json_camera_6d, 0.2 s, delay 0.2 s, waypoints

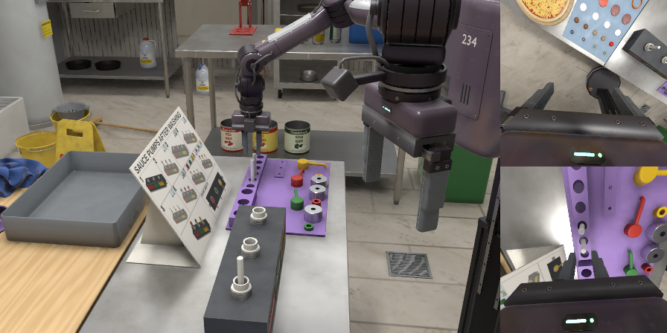R 6 -49 1642, 2 90 44, 99 5 -15, 28. L 170 31 624, 2 90 44, -29 -41 86, 110. Base. Camera 1601, -2 -90 -44
{"right": {"position": [0.006, -0.049, 1.642], "rotation": [0.160, -0.436, 0.886, 0.987, 0.055, -0.152], "gripper": 0.028}, "left": {"position": [0.170, 0.031, 0.624], "rotation": [-0.956, 0.146, -0.255, -0.293, -0.413, 0.862], "gripper": 0.110}, "base": [0.000, 0.000, 0.000]}

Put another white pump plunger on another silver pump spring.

{"right": {"position": [0.006, -0.035, 1.649], "rotation": [0.154, -0.436, 0.887, 0.988, 0.053, -0.145], "gripper": 0.028}, "left": {"position": [0.170, 0.032, 0.623], "rotation": [-0.956, 0.145, -0.256, -0.294, -0.414, 0.862], "gripper": 0.110}, "base": [0.000, 0.000, 0.000]}
